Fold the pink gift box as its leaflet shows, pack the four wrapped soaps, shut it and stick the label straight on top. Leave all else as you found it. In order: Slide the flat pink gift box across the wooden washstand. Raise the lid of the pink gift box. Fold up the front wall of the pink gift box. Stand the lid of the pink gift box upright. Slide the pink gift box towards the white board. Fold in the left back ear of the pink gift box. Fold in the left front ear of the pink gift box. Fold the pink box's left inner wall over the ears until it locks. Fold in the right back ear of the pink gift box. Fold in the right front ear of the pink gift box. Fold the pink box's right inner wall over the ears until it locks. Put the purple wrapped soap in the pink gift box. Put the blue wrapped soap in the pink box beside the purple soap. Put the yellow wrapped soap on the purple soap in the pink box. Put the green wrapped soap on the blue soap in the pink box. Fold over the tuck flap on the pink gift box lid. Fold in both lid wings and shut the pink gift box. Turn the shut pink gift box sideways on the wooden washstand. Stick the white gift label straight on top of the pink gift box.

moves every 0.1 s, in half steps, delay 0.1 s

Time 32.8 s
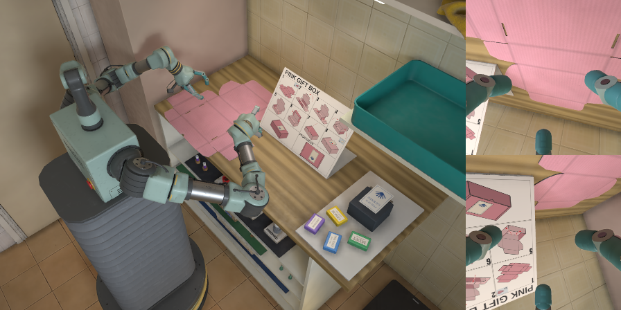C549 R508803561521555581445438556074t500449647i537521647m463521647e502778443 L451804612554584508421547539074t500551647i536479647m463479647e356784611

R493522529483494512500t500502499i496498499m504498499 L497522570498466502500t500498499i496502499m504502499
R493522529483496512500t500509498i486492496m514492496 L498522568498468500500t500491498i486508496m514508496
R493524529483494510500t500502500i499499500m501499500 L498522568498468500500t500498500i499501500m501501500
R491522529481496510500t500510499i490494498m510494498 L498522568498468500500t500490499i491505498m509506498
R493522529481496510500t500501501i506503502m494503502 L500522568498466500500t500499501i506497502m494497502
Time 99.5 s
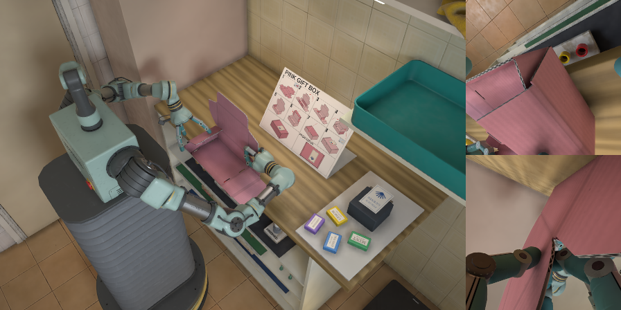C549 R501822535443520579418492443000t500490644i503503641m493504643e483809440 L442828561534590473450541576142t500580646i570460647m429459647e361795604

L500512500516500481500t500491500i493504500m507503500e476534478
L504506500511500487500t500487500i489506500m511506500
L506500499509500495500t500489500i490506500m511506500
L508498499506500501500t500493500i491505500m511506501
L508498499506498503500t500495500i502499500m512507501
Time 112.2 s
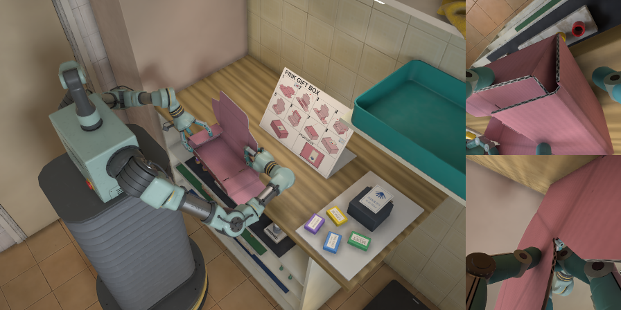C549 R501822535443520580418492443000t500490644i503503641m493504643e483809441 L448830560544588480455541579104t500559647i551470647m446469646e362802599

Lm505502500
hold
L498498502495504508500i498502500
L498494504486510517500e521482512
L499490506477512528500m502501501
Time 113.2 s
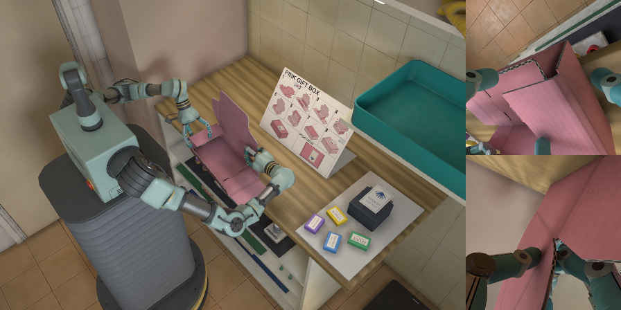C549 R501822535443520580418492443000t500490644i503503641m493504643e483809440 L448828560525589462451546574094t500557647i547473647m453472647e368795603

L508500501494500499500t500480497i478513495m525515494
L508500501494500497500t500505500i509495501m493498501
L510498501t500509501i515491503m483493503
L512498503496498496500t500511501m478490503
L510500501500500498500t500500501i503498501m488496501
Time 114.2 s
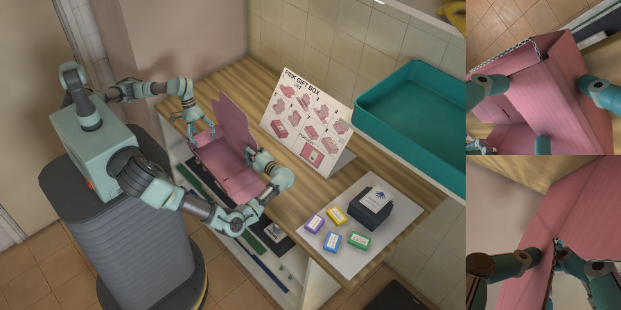C549 R501822535443520580418492443000t500490644i503503641m493504643e483809440 L451828561522590463449543575077t500545647i538478647m457474647e374793603

L504520496531500517500t500495499i491505498m507505499e551482489
L502524500527500513500
L500526500525500512500
L500530502521500512500m503504500
L500532502517500512500
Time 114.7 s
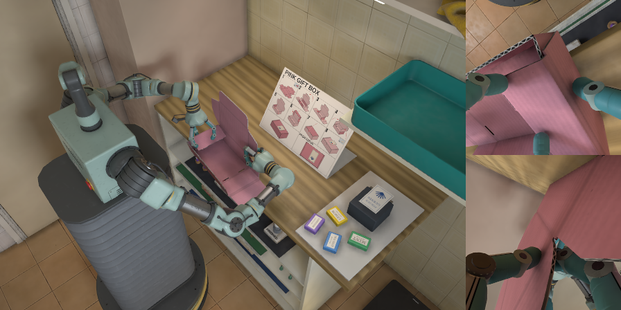C549 R501822535443520580418492443000t500490644i503503641m493504643e483809441 L452829560513597480447524581072t500540646i540477646m461475646e384787602

L498530504
hold
hold
hold
L493518505494500499500
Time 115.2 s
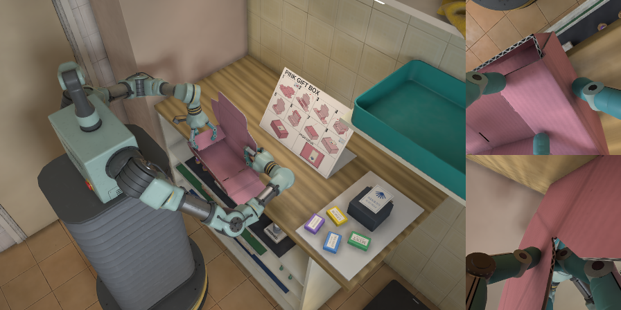C549 R501822535443520580418492443000t500490644i503503641m493504643e483809441 L453830560510599486446517583073t500539646i542476645m461475644e387785601

L491508505483500492500
L491496505475500486500
L492486503471502483500
L488484503471508487500i490506499
L486488499473514493500
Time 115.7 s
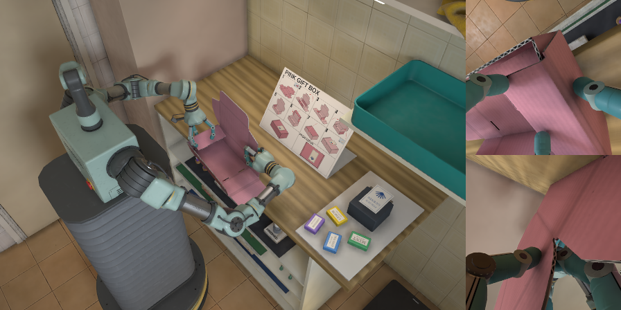C549 R501822535443520580418492443000t500490644i503503641m493504643e483809441 L452829560518595472449533580069t500541646i537478646m462478646e380789602

L482492496474520498500t500494499i492505499m504503499
L482494494476524500500t500495500i496503500m503502500
L478496494484528500500i498501501m502501501e494510495
L479498490492534499500t500497500
L477500488496538498500i500500501
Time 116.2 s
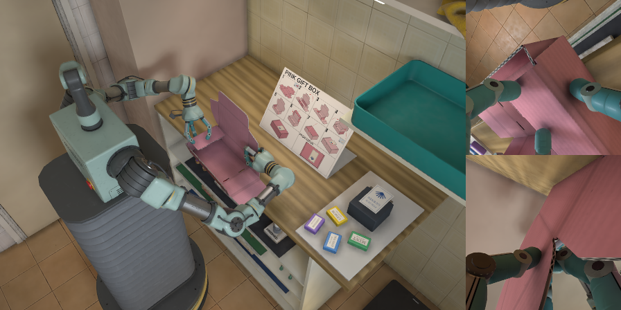C549 R501822535443520580418492443000t500490644i503503641m493504643e483809440 L448827559513588454463547580057t500537646i528483646m465479646e374792603

L479500486498538498500
L483500490500526500500
L490500495500514500500m500501500
hold
Li501500500
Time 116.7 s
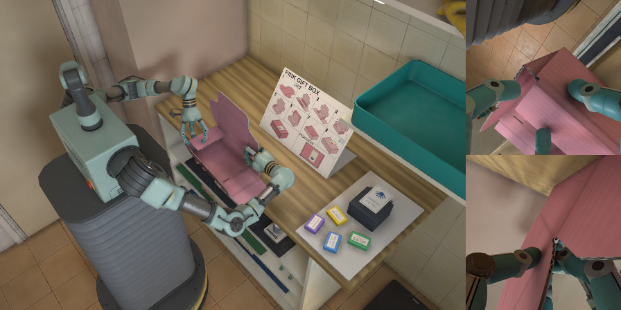C549 R501822535443520579418492443000t500490644i503503641m493504643e483809440 L445828557505587452480548585057t500536646i528483646m465479647e376792603

hold
L498498498502500500500
L497496490508502503500t500502501i503499501m499500500
L494496479514506505500t500506501i507496501m498499500
L492496479t500509500i509495500m497498500
L494498483506506503500t500507500i508495500
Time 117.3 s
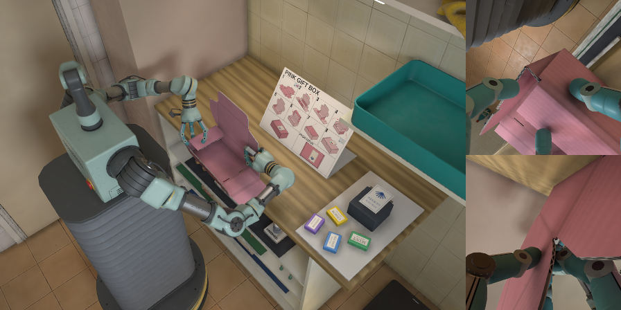C549 R501822535443520579418492443000t500490644i503503641m493504643e483809440 L444827556503589454481545587061t500538647i531482647m464479647e377791603

L495498493500504500500t500505500m497499500
Lt500502500m498499500
Lt500500499
Lt500499500
hold
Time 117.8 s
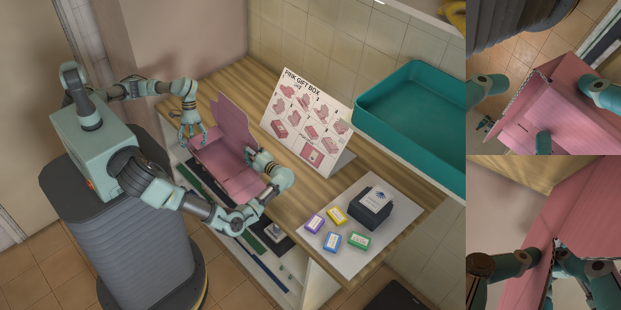C549 R501822535443520579418492443000t500490644i503503641m493504643e483809441 L443827555501590456483543589075t500546647i539478647m461477646e378790603

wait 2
L498502498509494489500
L497506494518490478500
L493508491525486466500
L493508491527484464500
L493508493527484464500e460544482
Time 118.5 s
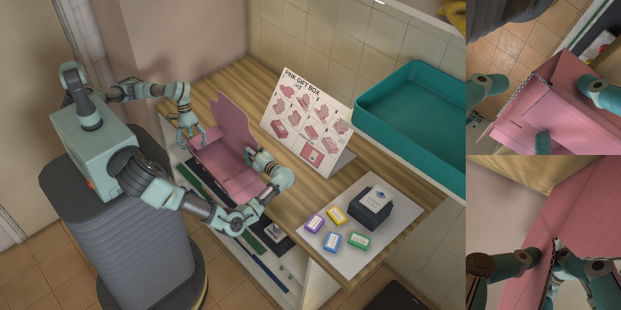C549 R501822535443520579418492443000t500490644i503503641m493504643e483809441 L443829554515593466483536592075t500545647i539477647m461477646e374793602

L497508492527482466500m500501501
L502506496518474476500
L508502499509464487500m500502500
L514500503500456496500m501502500
L516500504498454500500
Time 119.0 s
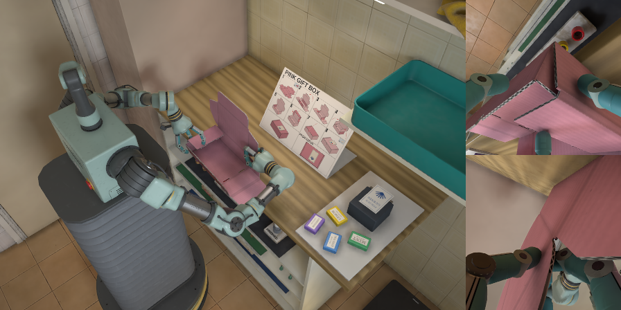C549 R501822535443520579418492443000t500490644i503503641m493504643e483809441 L444830554537592485471526592075t500545647i539477647m460477647e368800599

L516500504496452502500m501501500
L514500503496456502500
L510500503498468500500t500500499e515506491
Li498499499m500501499e509506491
Li497499499
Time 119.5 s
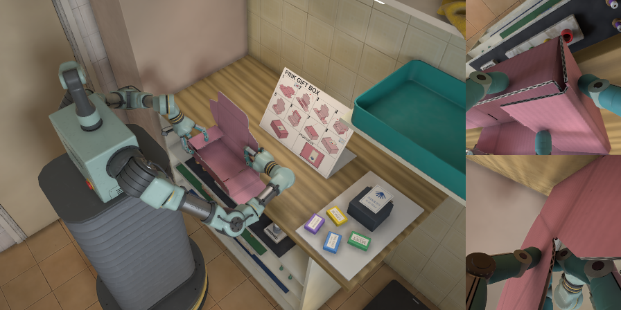C549 R501822535443520579418492443000t500490644i503503641m493504643e483809441 L447830555539592495445528579075t500545646i541478647m461478647e371800598

L502498500t500499500
hold
Li497498500
L500498498500498500500
L502500498498490504500m500500501
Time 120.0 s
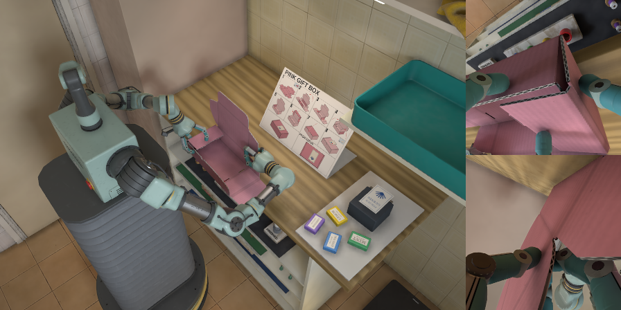C549 R501822535443520579418492443000t500490644i503503641m493504643e483809441 L447830555540592495445528578074t500546646i540478646m461478646e372801597

L502502496493480507500t500498501
L504502498489478513500i497498501
L502504498486484519500
L502506498486492525500
L502508498485496527500
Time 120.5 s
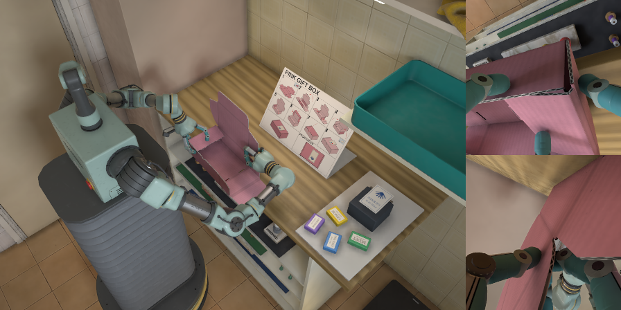C549 R501822535443520579418492443000t500490644i503503641m493504643e483809441 L447831555533594494434528570074t500545647i539478647m461477647e375799598

L504508498483498529500
L504508500483500529500
L504510500481502530500i498498500e532484497
L504510500483504531500t500499499e533486495
L502506500488502523500m501502499
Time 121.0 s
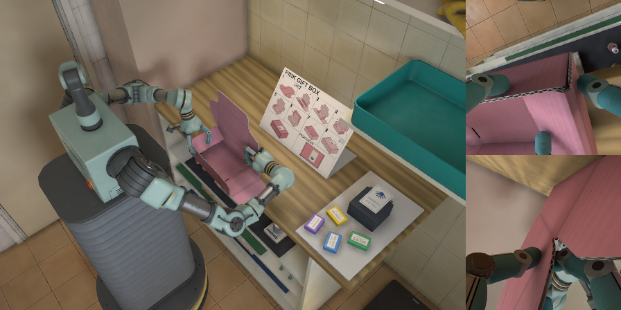C549 R501822535443520579418492443000t500490644i503503641m493504643e483809441 L447833555513598482429521567074t500544647i538478647m461477647e381794599

L502502500i499498499
L500500500498500504500
hold
hold
L498498502488502501500t500501500
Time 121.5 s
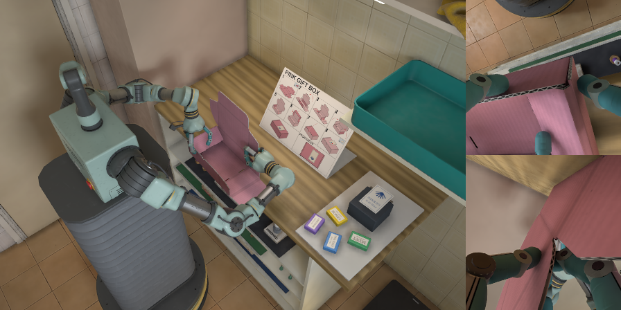C549 R501822535443520579418492443000t500490644i503503641m493504643e483809441 L448833555505597478428519567074t500544646i539477646m461477646e384792599

L498498504476504500500t500501500
L499496506466508501500
L499496508464508501500i499499500m500502500
L499496508464510501500m500501501
L497496508462512500500t500499500i498501500m500501501
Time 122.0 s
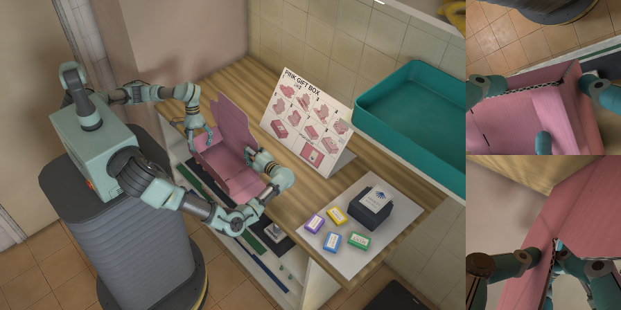C549 R501822535443520579418492443000t500490644i503503641m493504643e483809441 L447833555503591460431531565075t500546646i539476646m461478646e381795599

L495498508462514498500i498501501
L497498508462512498500
L499500510468498497500i500501500
L503500514478480496500t500499501i501501500
L507500515492466495500e462526494
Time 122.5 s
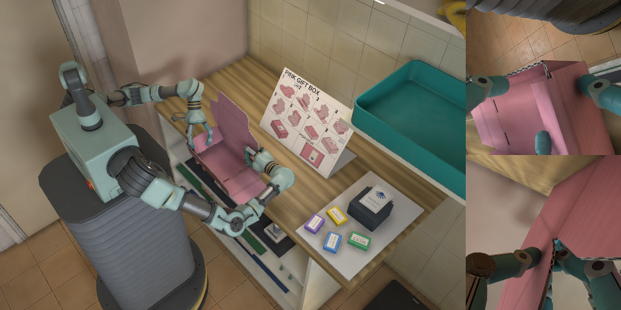C549 R501822535443520579418492443000t500490644i503503641m493504643e483809441 L447832556502578437435549558073t500545646i538477647m462477647e378797598

L509498515505460494500e462524494
L509498509520468496500
L508500505530478499500
L508500499538488502500m497503500
L508502497540492504500
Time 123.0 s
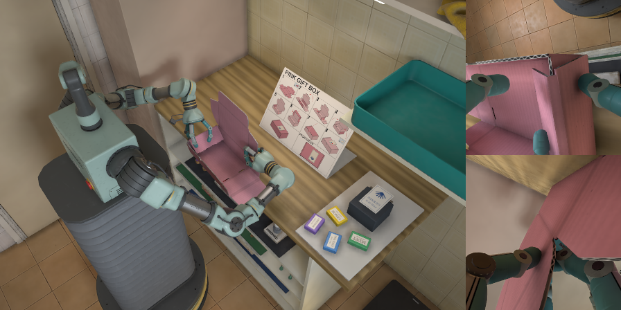C549 R501822535443520579418492443000t500490644i503503641m493504643e483809441 L449833559517583447425546547073t500546647i538477647m463476647e371801598

L508502497540498504500t500498499
L507502495540502504500m496503500
L507502495538506504500
L505502494536508503500t500498499m495503499
L502502496526506502500
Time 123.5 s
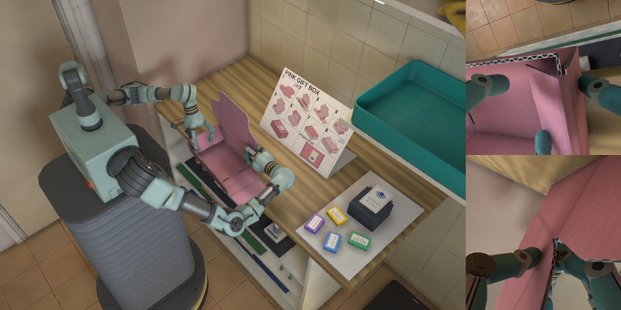C549 R501822535443520580418492443000t500490644i503503641m493504643e483809441 L451834559515595473424529558073t500545647i538477647m462478647e378796599

hold
Lm497501500
Lt500499500
Lm498501501
L500500502t500500501i498501500m502501501
L501500508506510501500t500492499i490506498m510505499
L503500514512520503500t500484497i480512494m521511495
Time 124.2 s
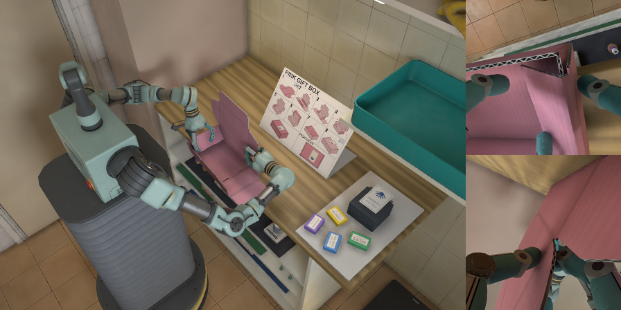C549 R501822535443520580418492443000t500490644i503503641m493504643e483809441 L451834559514597481425523562074t500545646i538477647m460478646e382794599

L504502516516528506500t500476493i472517488m530517489e525492494
L506504517517530508500i479513491m523515491
L509506515517530508500t500481495i487508496m515511494
L509508513519530510500t500486497i497502502m504506500
L509512509521522510500t500490499i503500504m497502503
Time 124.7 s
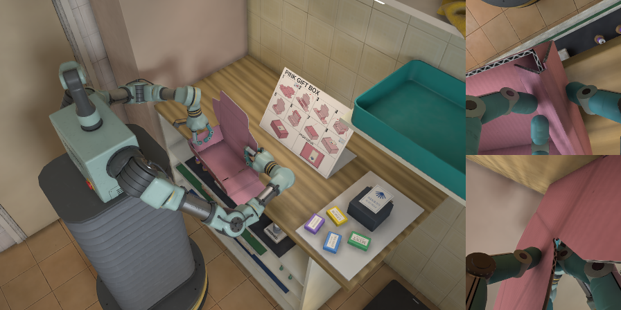C549 R501822535443520580418492443000t500490644i503503641m493504643e483809440 L452835562507599489437513576025t500531644i511492638m488489639e386792598

L507518507521512512500t500496500i511496506m490498506
L508524505t500500501i516494507m485495507
L507528507t500501501i510499506m489499506
L503526508t500496499i499505501m498505502
L501520512t500489496i488511495m508512496
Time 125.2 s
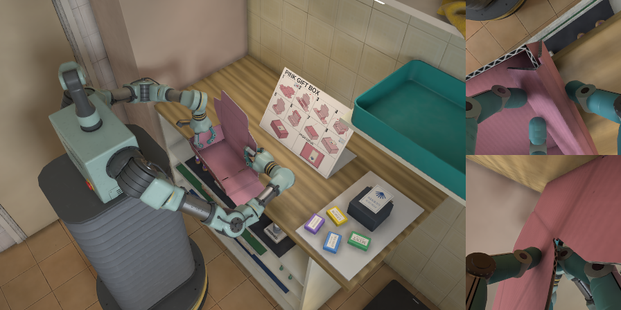C549 R501822535443519580418492443000t500490644i503503641m493504643e483809441 L454837564500600500444501583040t500533647i520484645m482483644e392789596

L499516514t500480493i478517488m517517490
L498514516t500477491i474519484m521520486
L500512518i479519485
L500510518t500478491i485518488m514518489
L500510518i489517490m510517491
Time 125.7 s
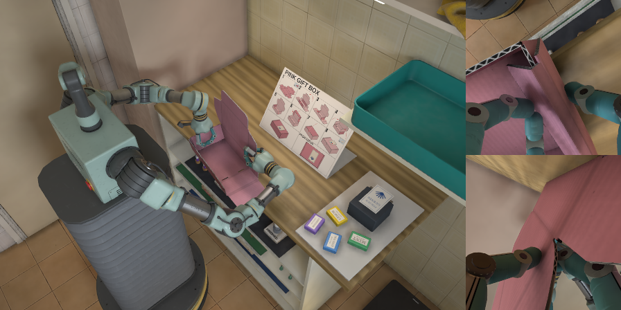C549 R501822535443520580418492443000t500490644i503503641m493504643e483809441 L454839565501600499444501583026t500530646i507486641m493485641e392790596

L498508516i489517491
L500508518
L498508516
L499508514
hold
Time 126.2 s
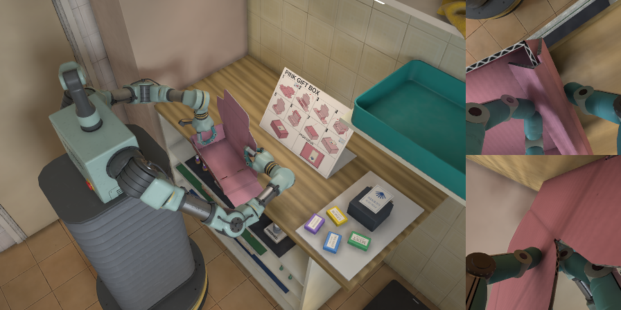C549 R501822535443520580418492443000t500490644i503504641m493504643e483809441 L455839567500600499445501583024t500529645i507486641m495485640e392790596

hold
hold
L495508510498498498500
L495506510491498493500
L493504511483498488500e460532502
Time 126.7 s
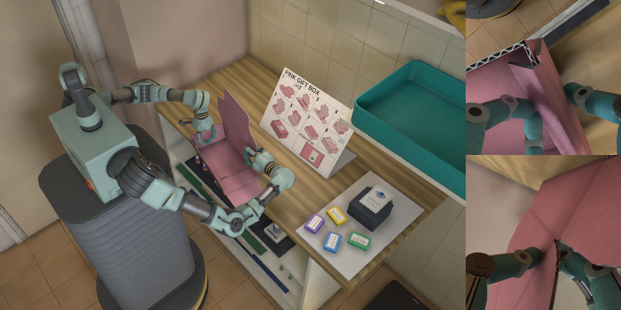C549 R501822535443519580418492443000t500490644i503504641m493504643e483809441 L455839567501600498445502583024t500529645i507486641m495485640e392790596

L493502513475498484500
L493500511474498481500t500480493i488517489
L493500511472500481500
L493500509475500484500
L495500508479500486500
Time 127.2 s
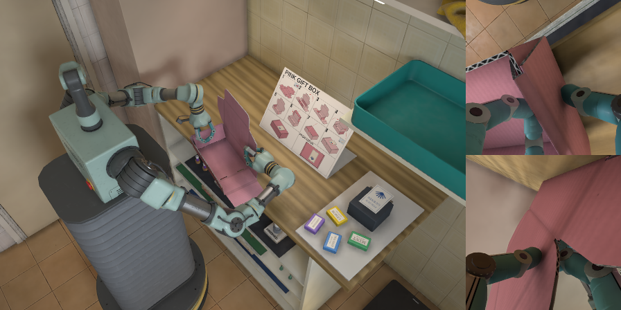C549 R501822535443520580418492443000t500490644i503504641m493504643e483809441 L455838568513597481446523581022t500526644i506486642m495485640e382796597

L495502506487498491500t500484494m510517491
hold
hold
hold
L498498500500500500500
hold
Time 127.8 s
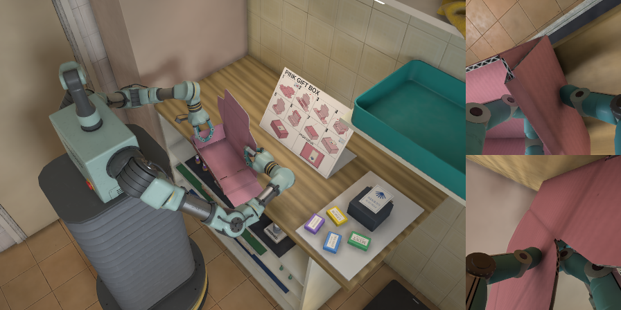C549 R501822535443520580418492443000t500490644i503504641m493504643e483809440 L455838568518595474447532579021t500525644i506486642m495485641e377799597

hold
hold
L498498500500500500500
hold
Rm519489485
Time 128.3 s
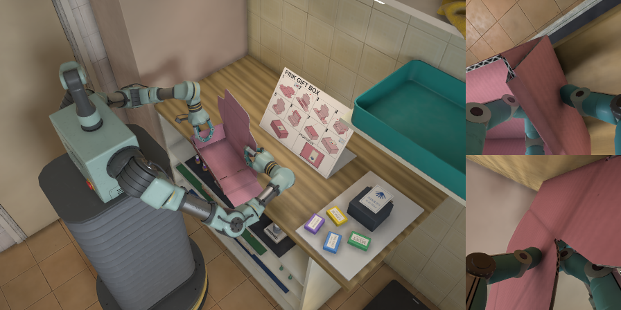C549 R501822535443520580418492443000t500490644i503504641m493504643e483809440 L455837568517595474447531579021t500526644i506487642m495486641e378798597

Ri486489488 Li489516489
Rm518489485 Li490516489m509516490
Rm519489485 Lt500487495i493513493m505514494
Lt500489496i495512495m502512496
Lt500491497i497510496m501511497
Lt500492498i499510497m499510498
L498502502502500500500t500492498i499509498
Ri485489488m520489485 L500506502506500505500t500493498i500509498m498509499
L500510500513498509500
L502512496521498514500t500494498i501508499m497508500
L503514494526500519500i501507499m496507500
